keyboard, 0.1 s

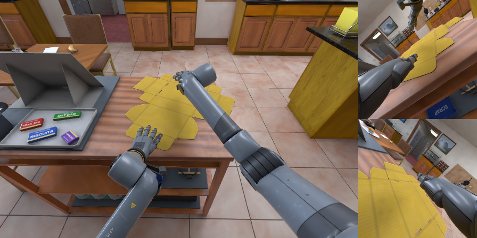R 32 458 651, -7 97 24, -26 -25 93, 29, tips 58 103 74, 33 143 96, 6 153 101, -22 144 97. L -113 539 350, 1 97 26, -1 26 -97, 27, tips 58 -103 74, 33 -139 101, 6 -153 102, -22 -144 97. Base. Head 0 45. Camera 1397, 0 71 71, 100 0 0

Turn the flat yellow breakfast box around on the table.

R> f22 x1 L> f5
